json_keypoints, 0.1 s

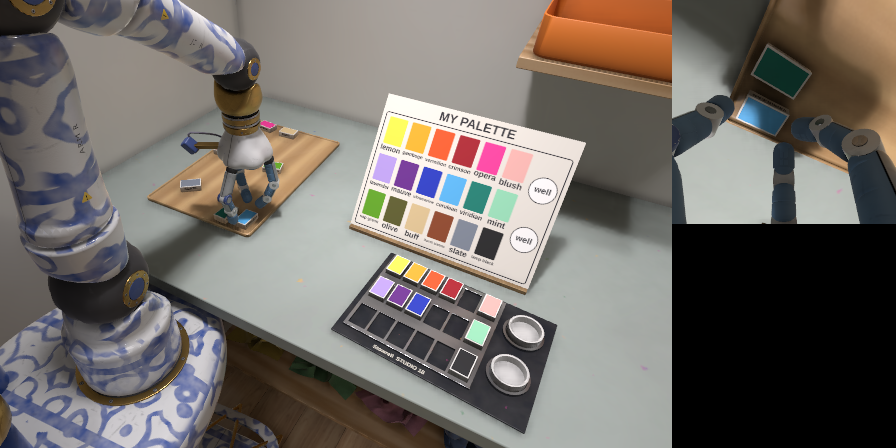R 361 -36 41, 1 0 -100, 99 -10 1, 39, tips 0 -52 148, 13 8 147, -13 7 147. Base. Camera -199 -407 540, 72 26 -64, 37 -93 4
{"arm": {"points": [359.6, -35.8, 161.4, 331.5, -32.8, 41.1, 389.9, -39.0, 41.7], "thumb": [0.0, -51.8, 148.0], "index": [13.4, 7.8, 146.5], "middle": [-12.8, 7.2, 147.1]}, "base": [0.0, 0.0, 0.000]}

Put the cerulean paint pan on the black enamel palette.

{"arm": {"points": [360.2, -36.6, 158.2, 332.1, -33.5, 37.9, 390.5, -39.7, 38.5], "thumb": [0.0, -52.3, 148.0], "index": [13.1, 7.9, 146.8], "middle": [-12.7, 7.2, 147.1]}}
